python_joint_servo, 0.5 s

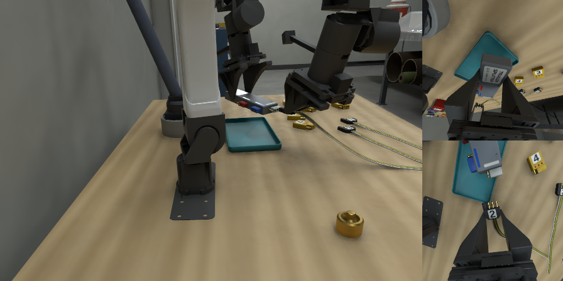R joints 12 -1 115 71 71 71, 262 -159 102, -16 29 -94, 87 50 1, 31. L joints 70 0 111 53 94 12, 162 23 90, 16 -24 -96, 84 54 0, 48. Camera 109 -790 282, -3 93 -37, 100 2 -5
right.servo_j([0.216, -0.012, 2.012, 1.244, 1.243, 1.246])
right.gripper.move(0.031)
left.servo_j([1.224, -0.005, 1.944, 0.922, 1.636, 0.214])
left.gripper.move(0.048)

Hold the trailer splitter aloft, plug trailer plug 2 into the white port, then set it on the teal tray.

right.gripper.move(0.026)
left.servo_j([1.224, 0.030, 1.914, 0.902, 1.631, 0.177])
left.gripper.move(0.037)
